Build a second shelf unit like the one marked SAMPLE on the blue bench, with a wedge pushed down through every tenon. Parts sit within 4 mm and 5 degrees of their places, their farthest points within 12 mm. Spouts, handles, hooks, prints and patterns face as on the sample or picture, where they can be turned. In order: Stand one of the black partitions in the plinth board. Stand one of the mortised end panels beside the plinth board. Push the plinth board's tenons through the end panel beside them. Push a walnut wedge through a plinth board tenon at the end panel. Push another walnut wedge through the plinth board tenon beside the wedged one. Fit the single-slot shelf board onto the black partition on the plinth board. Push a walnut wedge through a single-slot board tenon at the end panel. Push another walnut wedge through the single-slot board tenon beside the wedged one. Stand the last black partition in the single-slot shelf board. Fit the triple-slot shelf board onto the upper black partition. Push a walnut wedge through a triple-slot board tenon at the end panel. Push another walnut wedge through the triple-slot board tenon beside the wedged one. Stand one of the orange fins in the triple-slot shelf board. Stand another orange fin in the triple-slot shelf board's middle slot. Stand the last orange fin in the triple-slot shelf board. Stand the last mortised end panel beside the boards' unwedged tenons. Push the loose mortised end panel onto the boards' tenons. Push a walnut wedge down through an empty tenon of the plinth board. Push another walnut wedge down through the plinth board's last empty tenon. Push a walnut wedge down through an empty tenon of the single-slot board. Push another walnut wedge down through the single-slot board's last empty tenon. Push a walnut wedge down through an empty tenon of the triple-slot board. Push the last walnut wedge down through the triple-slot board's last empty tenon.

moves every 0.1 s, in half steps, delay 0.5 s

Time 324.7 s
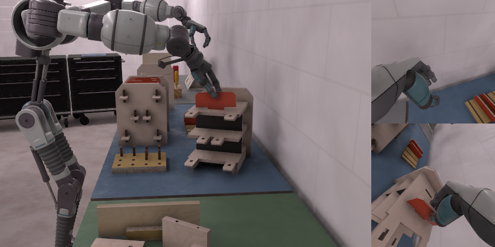C515 R527565603550585483533500594004t521545653i533569655m509571654e386496578 L519534846504588453400501493042t521473653i534411654m509411654e379474897

R502500498
R502500498502500502500
R500500500
hold
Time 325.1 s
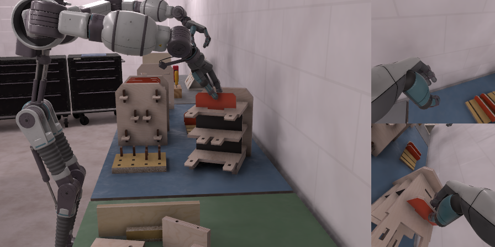C515 R528566602548586486533497594004t521544653i533569655m509570654e387496579 L519534846504588453400500493042t521473653i534411654m509411654e379474897

hold
hold
R500506500
R500512500t502510497i499494497m500496498
